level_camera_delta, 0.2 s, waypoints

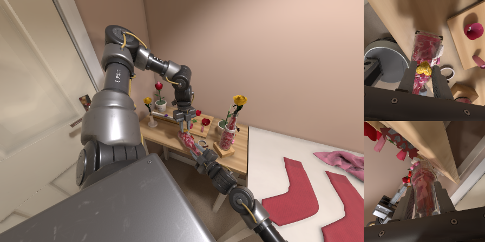R 67 516 401, -47 16 87, -51 75 -41, 36. L 18 461 496, 5 99 -11, 90 1 43, 28. Base. Head 54 39. Camera 567, 0 63 78, 100 0 0

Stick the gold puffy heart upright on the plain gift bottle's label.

R500500500500500500491 L500501500499499500497 B500500500
